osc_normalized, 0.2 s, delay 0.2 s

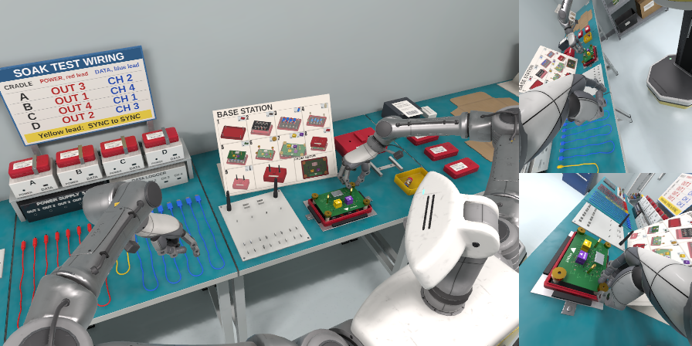R 613 -376 52, -1 0 -100, 42 91 -1, 14, tips 16 36 133, 26 65 135, 7 67 135, -11 44 65. L 512 321 231, 0 14 -99, -6 99 14, 0, tips 27 -85 102, 31 -119 131, 6 -44 70, -11 -41 63. Base. Camera -113 455 998, 65 -40 -65, -54 -84 -1

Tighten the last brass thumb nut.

[-0.001, 0.000, -0.002, 0.001, 0.006, -0.312, 1.00, 0.000, 0.000, 0.000, -0.006, -0.005, -0.004, 0.000, 0.000, 0.000, 0.000, 0.003, -0.006, 0.002, 0.002, -0.002, 0.000, 0.000, 0.000, 1.00, 0.000, 0.000, 0.000, 0.000, 0.000, 0.000, 0.000, 0.000, 0.000, 0.000, 0.000, 0.000, 0.000, 0.000, 0.000]
